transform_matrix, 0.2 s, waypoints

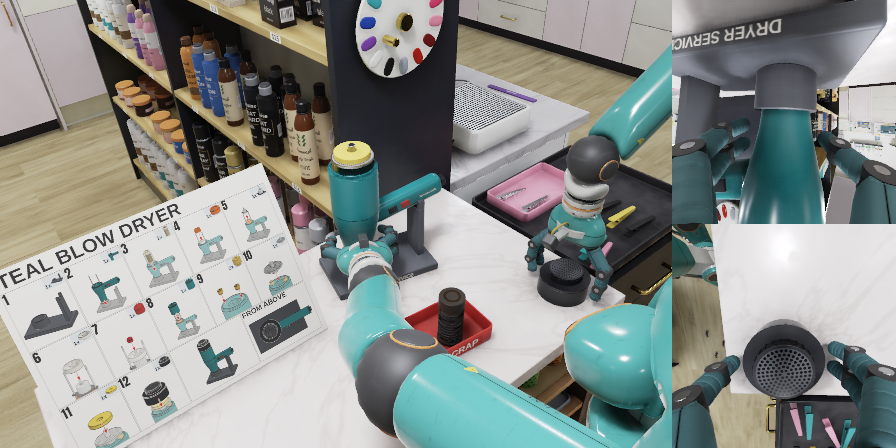R 221 -404 33, 1 0 -100, 92 -38 1, 96, tips 0 -58 146, 12 55 147, -12 56 147. L 571 -312 84, 50 -80 -34, 85 53 1, 74, tips 0 46 145, 12 -45 147, -12 -45 147. Base. Camera 197 410 735, 40 -69 -60, -89 -45 -8
right matrix: 0.384 0.923 0.014 0.221 0.923 -0.384 -0.002 -0.404 0.004 0.014 -1.000 0.033; gripper: 0.096; thumb: 0.000 -0.058 0.146; index: 0.012 0.055 0.147; middle: -0.012 0.056 0.147
left matrix: -0.177 0.848 0.499 0.571 0.293 0.530 -0.796 -0.312 -0.940 0.005 -0.342 0.084; gripper: 0.074; thumb: 0.000 0.046 0.145; index: 0.012 -0.045 0.147; middle: -0.012 -0.045 0.147
base: 0.000 0.000 0.000

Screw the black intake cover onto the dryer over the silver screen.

right matrix: 0.384 0.923 0.015 0.221 0.923 -0.384 -0.002 -0.404 0.004 0.015 -1.000 0.034; gripper: 0.092; thumb: 0.000 -0.056 0.146; index: 0.012 0.053 0.147; middle: -0.012 0.054 0.147
left matrix: -0.177 0.848 0.499 0.571 0.293 0.530 -0.796 -0.312 -0.940 0.005 -0.342 0.085; gripper: 0.075; thumb: 0.000 0.047 0.145
